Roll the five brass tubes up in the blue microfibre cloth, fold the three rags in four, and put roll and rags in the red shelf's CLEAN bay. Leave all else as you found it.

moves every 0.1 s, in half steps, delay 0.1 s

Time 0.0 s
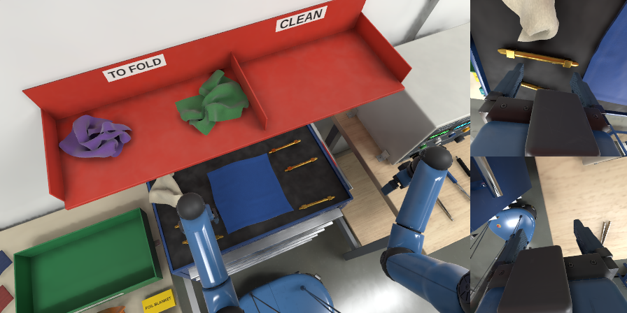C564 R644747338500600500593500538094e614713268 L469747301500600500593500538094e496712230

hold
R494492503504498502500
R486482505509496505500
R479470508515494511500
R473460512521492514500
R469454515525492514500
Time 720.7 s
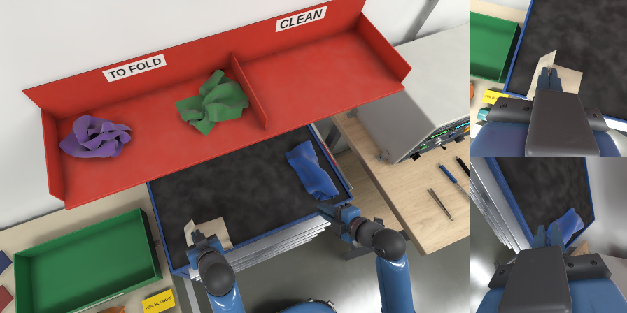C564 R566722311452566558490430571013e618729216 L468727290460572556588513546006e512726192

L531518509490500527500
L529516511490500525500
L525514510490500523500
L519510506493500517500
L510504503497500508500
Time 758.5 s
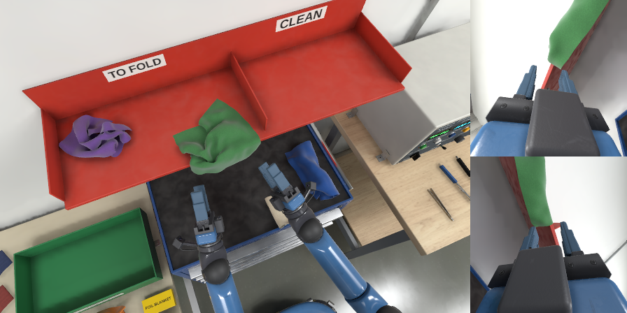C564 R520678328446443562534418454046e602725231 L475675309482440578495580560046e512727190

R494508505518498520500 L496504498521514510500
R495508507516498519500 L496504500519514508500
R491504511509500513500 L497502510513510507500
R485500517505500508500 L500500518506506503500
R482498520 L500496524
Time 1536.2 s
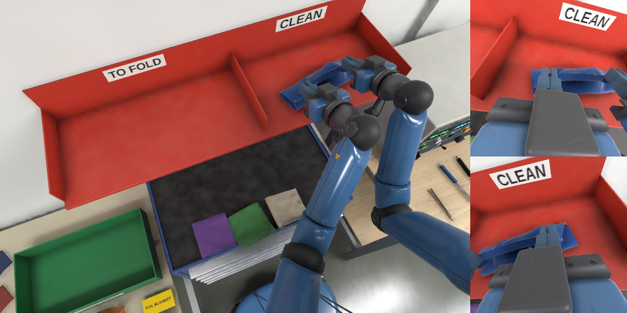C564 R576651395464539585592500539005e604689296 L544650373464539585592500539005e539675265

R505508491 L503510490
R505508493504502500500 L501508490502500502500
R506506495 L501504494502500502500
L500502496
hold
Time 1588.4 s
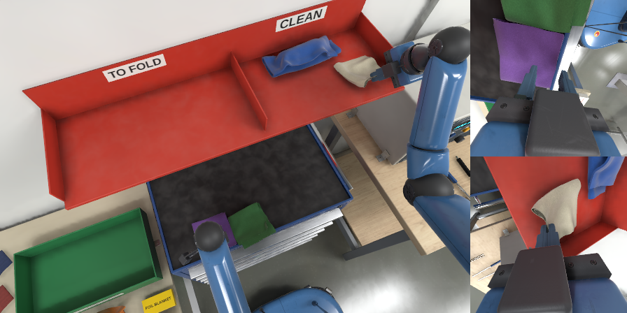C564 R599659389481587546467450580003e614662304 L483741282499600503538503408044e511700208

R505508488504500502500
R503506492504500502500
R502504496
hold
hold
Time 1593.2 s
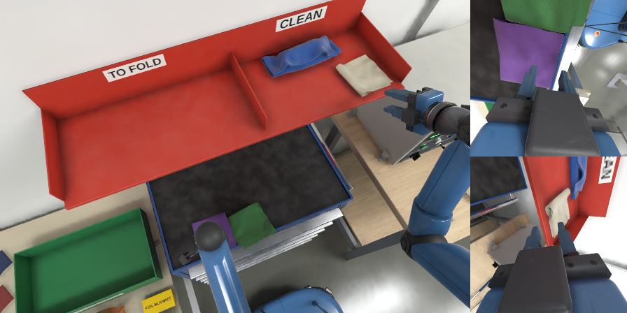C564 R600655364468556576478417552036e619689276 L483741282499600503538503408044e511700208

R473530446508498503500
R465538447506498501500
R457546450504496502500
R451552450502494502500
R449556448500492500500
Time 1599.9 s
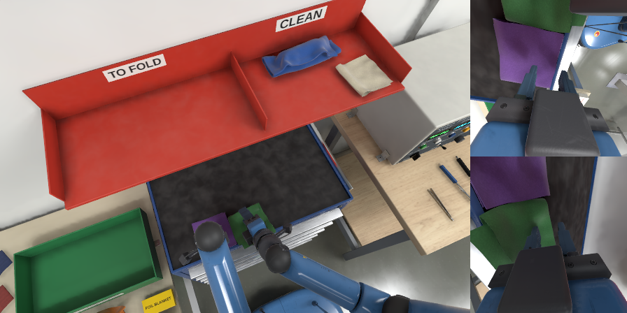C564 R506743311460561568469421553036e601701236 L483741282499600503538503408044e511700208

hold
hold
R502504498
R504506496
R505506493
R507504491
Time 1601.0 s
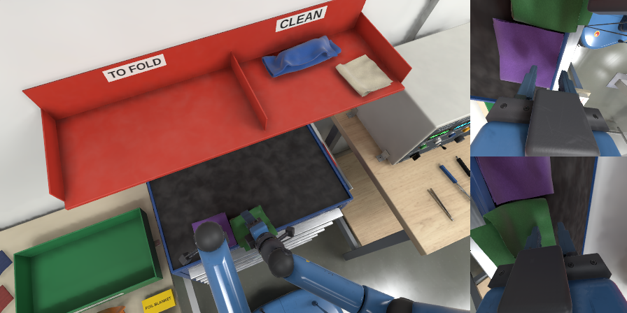C564 R508743308460561568469421552035e604702235 L483741282499600503538504408044e511700208

R511506489
R511508489
R509506489
R509506489
R507508491
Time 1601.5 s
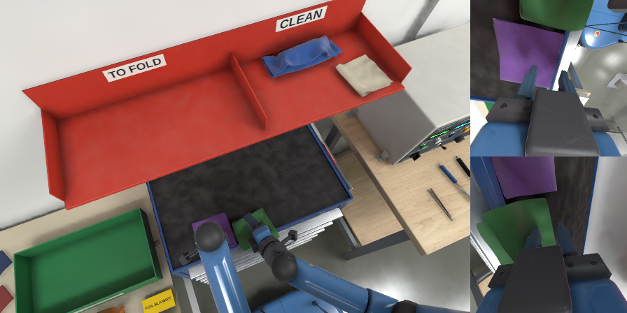C564 R510743305460561568469421552035e606702233 L483741282499600503538504408044e511700208

R507506493
R505506493
hold
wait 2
R504500498
R504494498
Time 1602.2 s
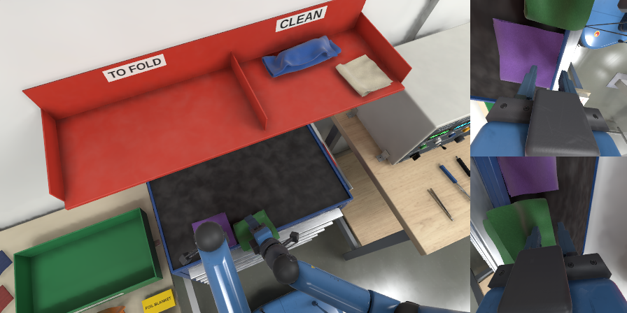C564 R510743304460561568469421552035e608702233 L483741282499600503538504408044e511700208

R504486496498498500500
R503478494498498500500
R509476485
R512478473
R515482465
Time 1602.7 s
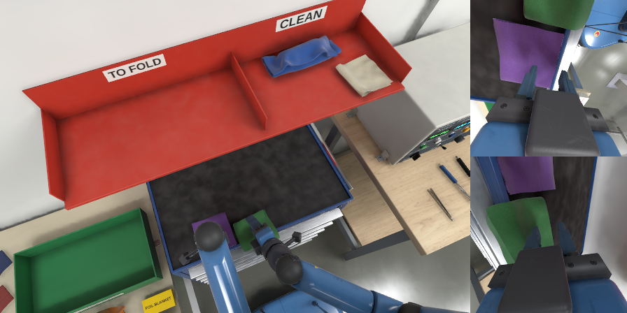C564 R512739302460562567468422553036e610703232 L483741282499600503538503408044e511700208

R519488460502500502500
R521494460509502505500
R523502462515502509500
R523508462517502511500
R521508462519502510500
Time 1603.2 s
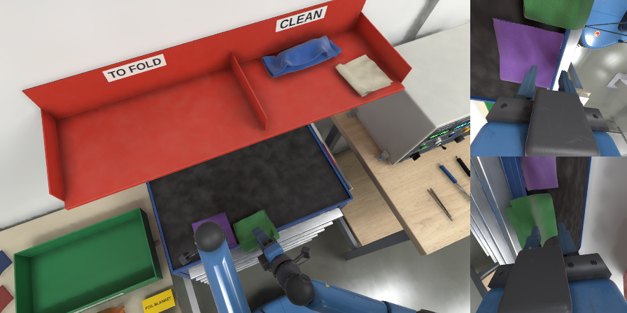C564 R517736291458556571472417549036e619703228 L483741282499600503538503408044e511700208

R521510464519500510500
R519514468515500509500
R514518475509502505500
R509524483
R505524490
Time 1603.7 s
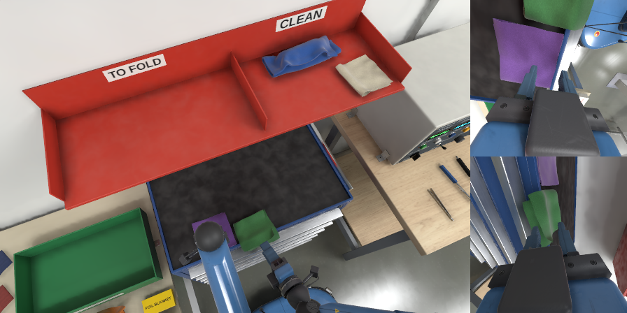C564 R523740282455542579480409536036e628703227 L483741282499600503538504408044e511700208

R503518494
R502510496
hold
hold
hold
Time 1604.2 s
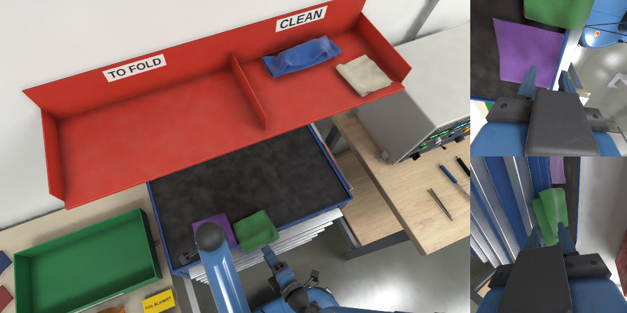C564 R523744280455542579480409536036e628703227 L483741282499600503538503408044e511700208

R498490504
R495480507502500500500
R493472511
R489468515
R486474521494498497500
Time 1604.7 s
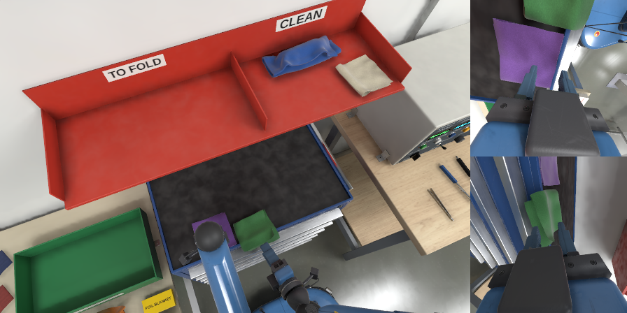C564 R522739282455541579480409536036e627703227 L483741282499600503538503408044e511700208

R483482530487498493500
R481488536483498491500
R477490540483498489500
R477494540481500488500
R479494538481500490500
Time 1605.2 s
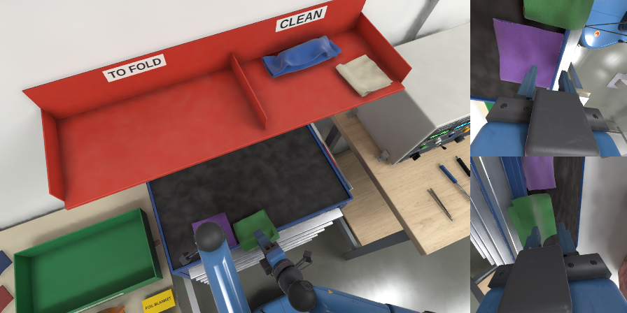C564 R517735292458555572472416547036e620703228 L483741282499600503538504408044e511700208

R481500538490498495500
R481506538
R483510534
R487512529
R492516519
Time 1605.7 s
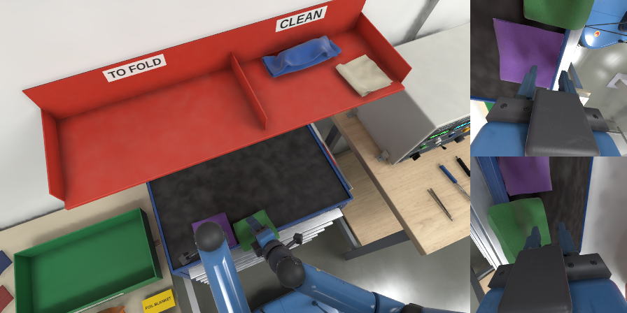C564 R511737302459561568469421552036e610703232 L483741282499600503538504408044e511700208

R495516510
R498514504
R500510502
R500504500
hold
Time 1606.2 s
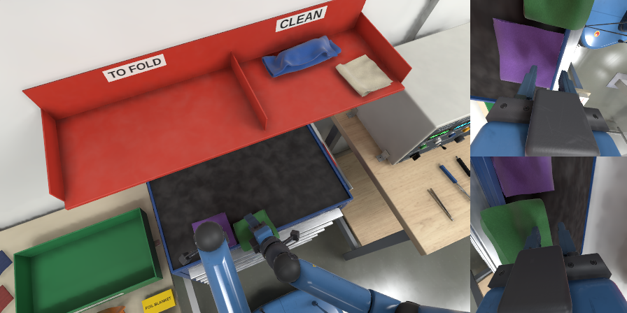C564 R510740305459561568469421552036e608702233 L483741282499600503538503408044e511700208

hold
R500502500
R500504500
R500506500
R502506500
R502506500
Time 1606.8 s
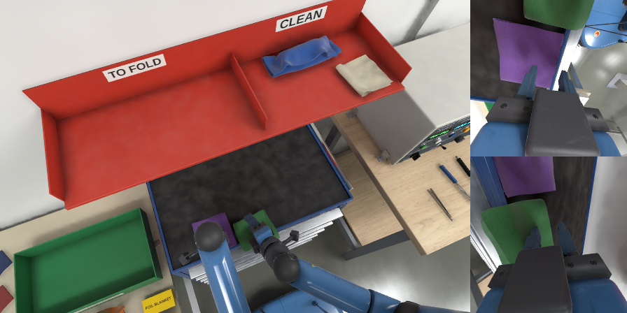C564 R510741305459561568469421552036e608702233 L483741282499600503538503408044e511700208

R500506500
R500504500
R500502500
hold
hold
hold
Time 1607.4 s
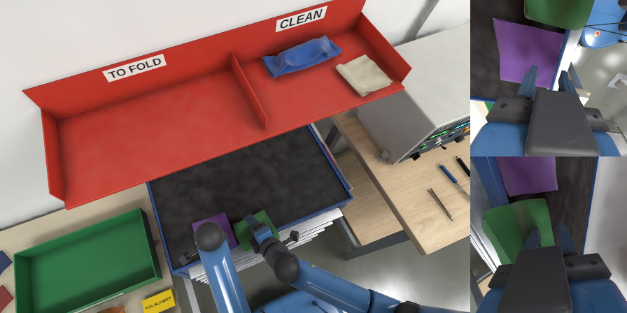C564 R510743305459561568469421552036e608702233 L483741282499600503538503408044e511700208

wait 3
R498504502
R498506504
R499508506
R499508508
R497508508
R497508510
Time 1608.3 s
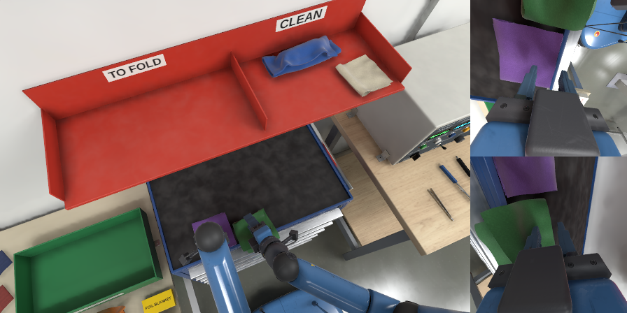C564 R510743305459560568469420552035e607702233 L483741282499600503538504408044e511700208

R497508510498500498500
R499508508
R499508506
hold
hold
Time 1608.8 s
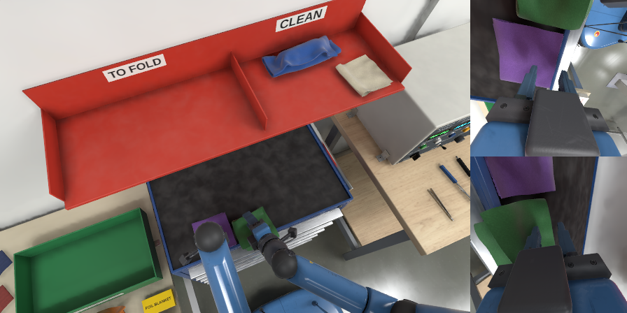C564 R509743307459561568469421552035e606702234 L483741282499600503538504408044e511700208

R502500502
R502490502
R502482500500502498500
R502476496
R507478483
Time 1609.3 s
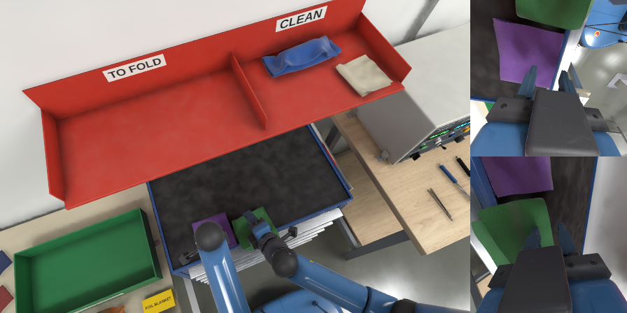C564 R509741307460562568468421553036e606702234 L483741283499600503538503408044e511700208

R510480473
R513482465
R515486461
R514492459502502502500
R515498461509502505500
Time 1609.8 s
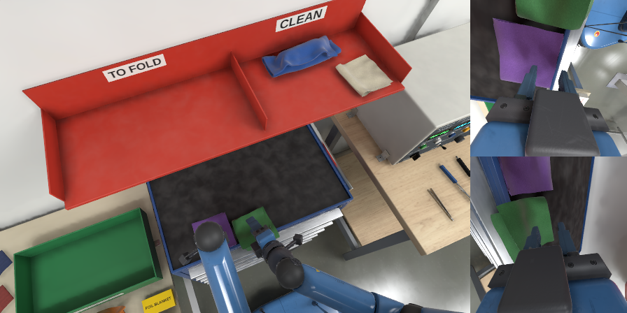C564 R512736300460562568468421553036e610703231 L483741282499600503538504408044e511700208

R515504461513500509500
R517508460515500509500
R517508460517502509500
R515508461517502511500
R513512467515500509500
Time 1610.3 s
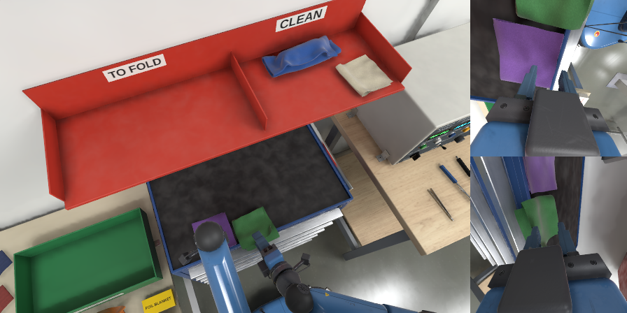C564 R517737288457550575475413543036e620703228 L483741282499600503538503408044e511700208

R512518473513500507500
R508524481
R505528490
R503524494
R502518496
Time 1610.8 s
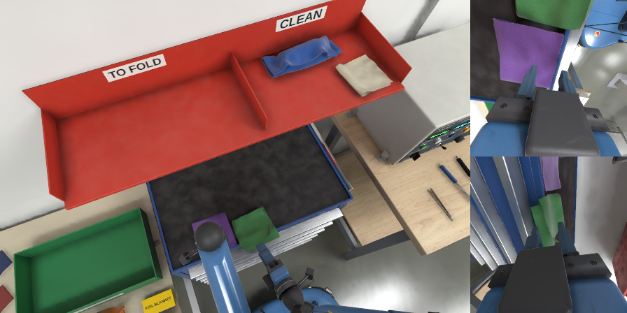C564 R519742282455541579480409536036e624703227 L483741282499600503538503408044e511700208

hold
R500502500
hold
hold
R500504500502500500500
R500510500502498502500
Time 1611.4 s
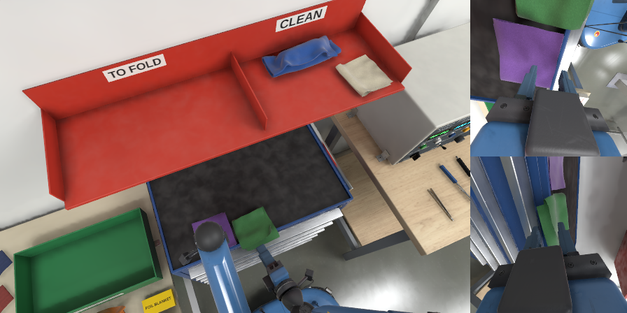C564 R520745281455541579480409536036e624703228 L483741282499600503538503408044e511700208

R500512502504496504500
R501512506504496504500
R497510510502496502500
R493508515
R489506517
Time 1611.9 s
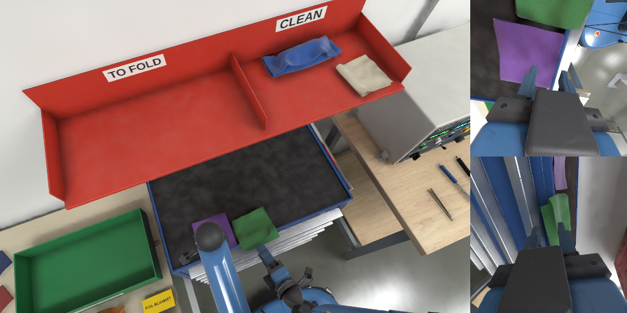C564 R519748283452538579481407532036e624703227 L483741282499600503538504408044e511700208

R490502519
R490500519
R491500517
R493498515
R493496513
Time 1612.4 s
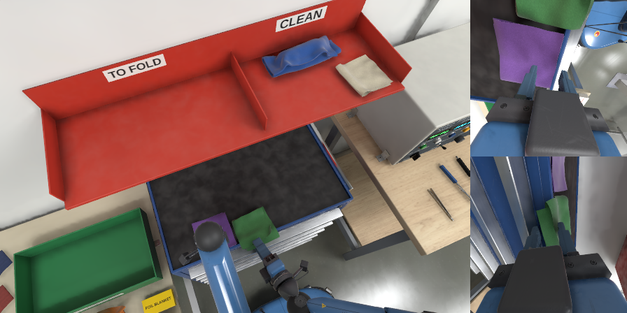C564 R516749288452538579481407532036e620703228 L483741282499600503538503408044e511700208

R495490509
R496486504
R498484500
R500482500
R500482500
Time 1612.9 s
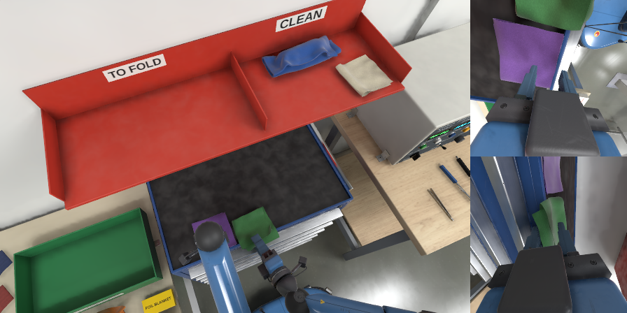C564 R515746290452538579481407532036e619703228 L483741282499600503538503408044e511700208

R498482500
R498486500
R500488500
hold
hold
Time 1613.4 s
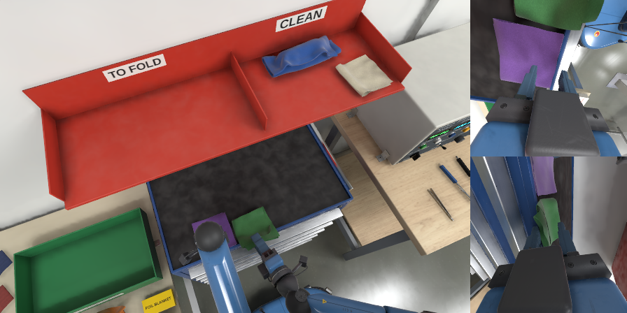C564 R515742290452538579481407532036e620703228 L483741282499600503538503408044e511700208

hold
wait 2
R500498496
R501496494
R504494496
R504492496502500500500
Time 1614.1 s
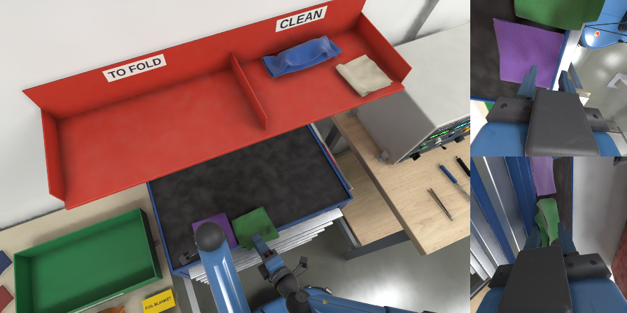C564 R515741289452538579481407532036e620703228 L483741282499600503538503408044e511700208

R500492500
R496492504
R495494509
R495498510
R495500510
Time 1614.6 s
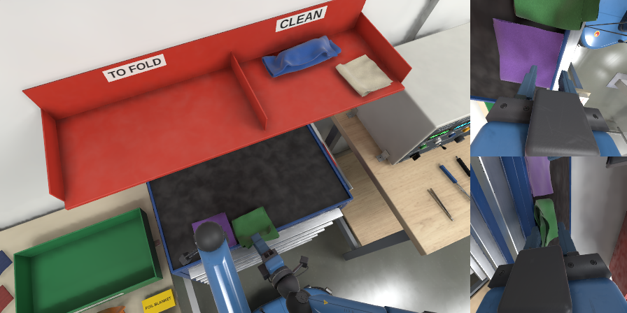C564 R515739290452537579481407532036e620703228 L483741282499600503538504408044e511700208

R495500507
hold
hold
hold
R504500498
R505502493
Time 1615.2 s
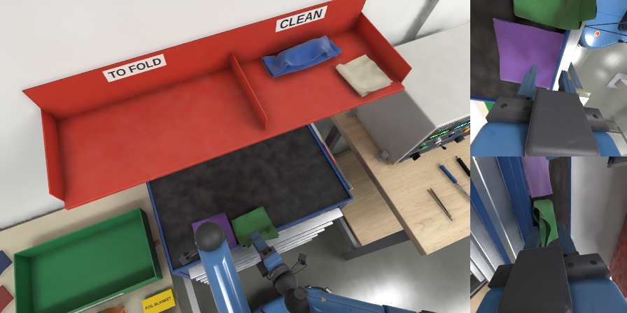C564 R514740291452537579481407532036e619703228 L483741282499600503538503408044e511700208

R507506493498498500500
R509510493
R512516495
R514520499
R512520503
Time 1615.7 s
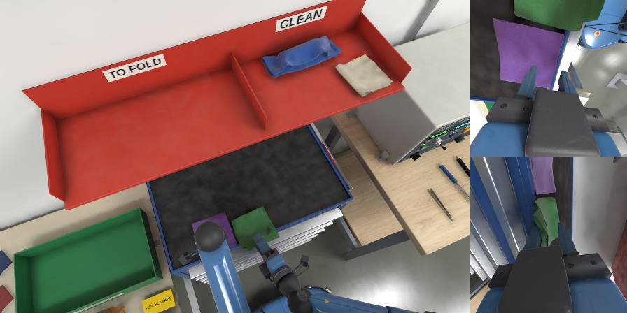C564 R516742290451538579480407532036e621703227 L483741282499600503538503408044e511700208

R508518503502500502500
R504516504504500502500
R502514502504500502500
R494508499
R488502497502500502500
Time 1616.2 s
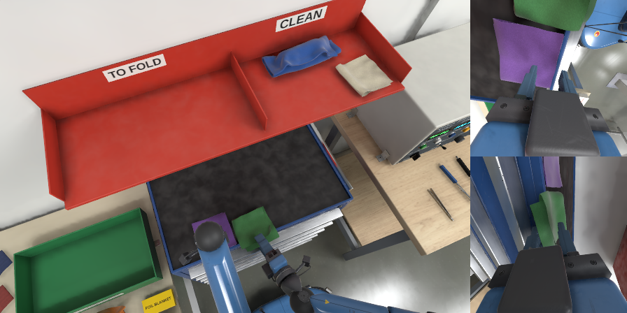C564 R518747291451535579481406530036e622703227 L483741282499600503538503408044e511700208

R481498494
R479494492
R477490492
R479488492
R481486492
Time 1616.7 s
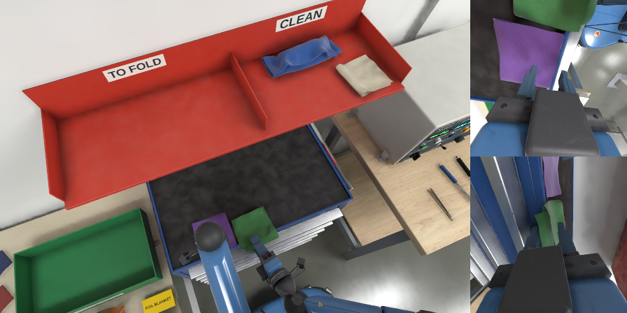C564 R513746289450534580482406529036e618703228 L483741282499600503538503408044e511700208

R481484492
R483486493
R488490495
hold
hold
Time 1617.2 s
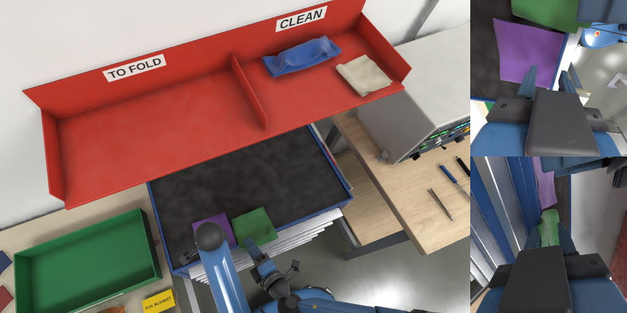C564 R508743287450534580482406529036e614703229 L483741282499600503538503408044e511700208

hold
R502502500500500500494
R502504498
R502506498
R502510496
R502512496
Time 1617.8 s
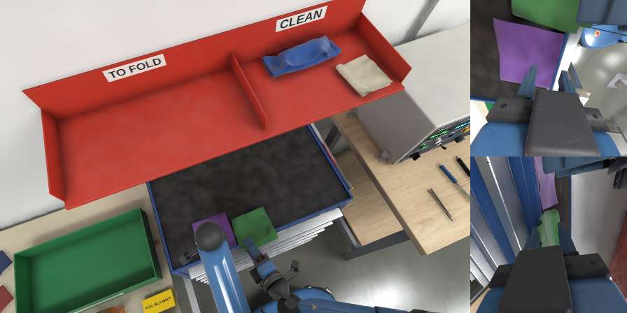C564 R509744287450534580482406529036e614703229 L483741282499600503538503408044e511700208

R502510496500500500494
R502508498
R502506498500500500494
hold
R500500500500500500494
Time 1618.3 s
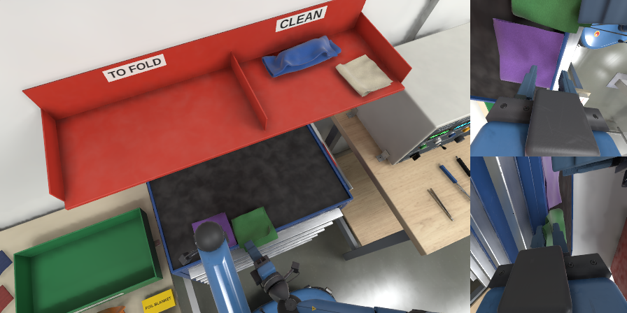C564 R509746286450534580482406529018e614703229 L483741282499600503538503408044e511700208

hold
R500498500500500500496
hold
R500500500500500500497
hold
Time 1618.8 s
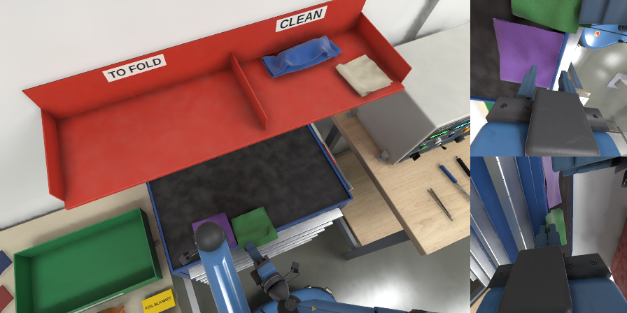C564 R509746286450534580482406529006e614703229 L483741282499600503538503408044e511700208

hold
hold
R504504496
R505504493
hold
hold
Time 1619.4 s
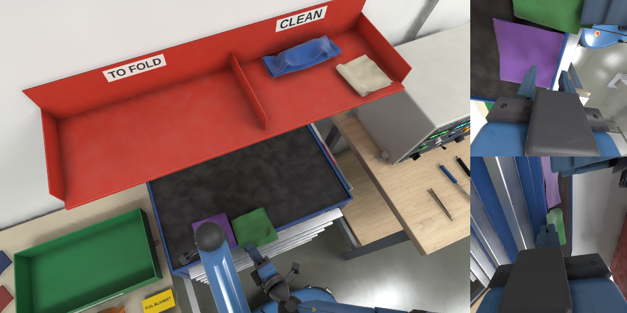C564 R509746285450533580483406529004e614703229 L483741282499600503538503408044e511700208

hold
B497500500
B491500500
B487500500
R503500494500500498504 B491500500
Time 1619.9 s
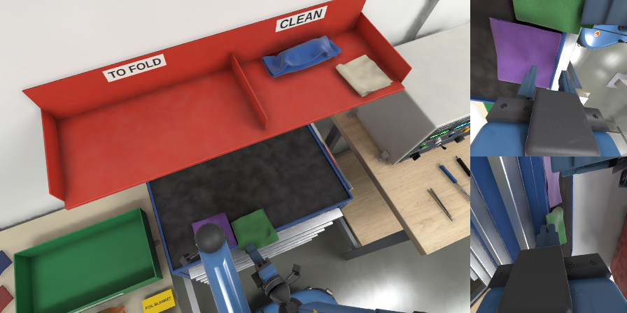C564 R510746284450534580482406529004e615703227 L483742281499600503538503408044e512700206

hold
hold
hold
hold
hold
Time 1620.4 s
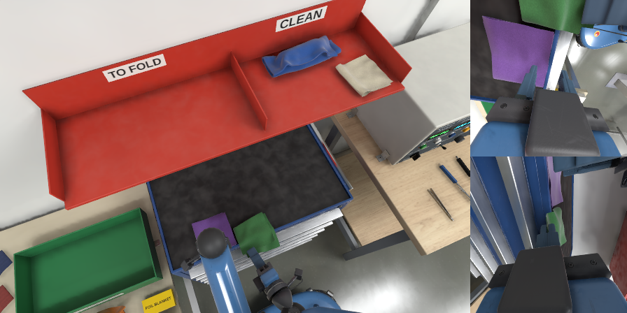C564 R511746282451534580482406529003e616703225 L484742279499600503538503408044e513700204

hold
hold
hold
hold
hold
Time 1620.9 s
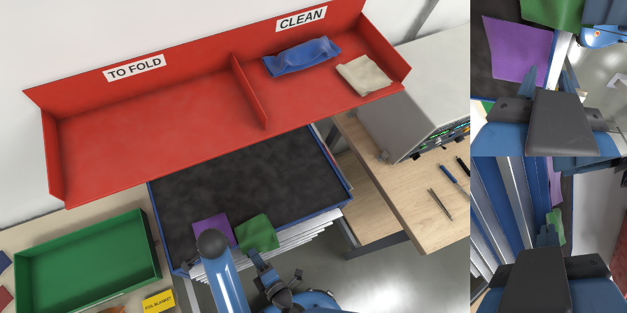C564 R511746281450534580482406529003e616703225 L484741278499600503538504408044e513700204

hold
hold
hold
hold
hold
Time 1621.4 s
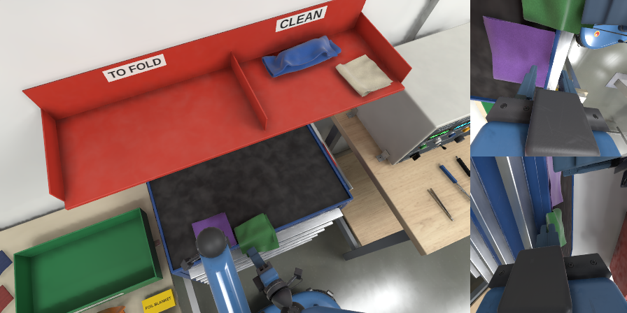C564 R511746281450534580482406529003e616703225 L484741279499600503538503408044e513700204

hold
hold
hold
R500500500500500500527
hold
hold
